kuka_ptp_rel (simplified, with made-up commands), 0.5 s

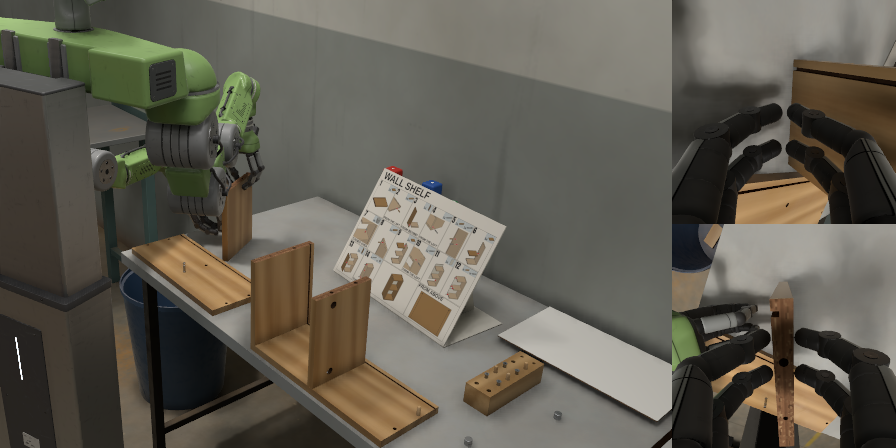R joints -24 33 59 13 50 -134 154, 597 30 190, 0 0 -100, 16 -99 0, 20, tips 18 -19 145, 18 17 145, -18 17 145, -18 -19 145. L joints 7 0 67 19 74 -103 122, 581 93 48, 12 -66 -74, 13 -73 67, 3, tips 19 10 147, 18 -9 147, -18 -9 146, -18 10 147. Torso joints 665. Base. Camera -932 -1029 909, 82 41 -41, 47 -88 5

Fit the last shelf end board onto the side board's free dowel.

R: PTP_REL {A1 0.01, A2 -0.73, A3 -1.27, A4 0.92, A5 -1.27, A6 1.88, A7 -1.28}
R: GRIP(28.7)
R: SET_thumb({thumb_x 0.0, thumb_y 1.4, thumb_z -0.2})
R: SET_index({index_x 0.0, index_y -2.4, index_z -0.1})
R: SET_middle({middle_x 0.0, middle_y -2.4, middle_z 0.1})
R: SET_ring({ring_x 0.0, ring_y 2.6, ring_z 0.3})
L: GRIP(3.3)
